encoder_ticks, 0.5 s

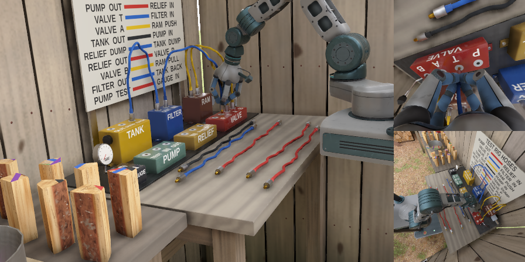R joints 39 -45 26 104 6 29 -35, 669 -92 109, 36 -6 -93, 76 60 25, 5, tips 0 -9 155, 9 0 156, 0 15 157, -18 0 156. Torso joints 582. Base. Camera -335 1281 445, 62 -74 -26, -78 -63 -7
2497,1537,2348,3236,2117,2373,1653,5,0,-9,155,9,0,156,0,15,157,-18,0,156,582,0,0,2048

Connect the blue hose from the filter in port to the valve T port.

2518,1513,2381,3210,2117,2367,1656,0,0,6,147,-13,0,140,0,-11,141,7,0,141,582,0,0,2048
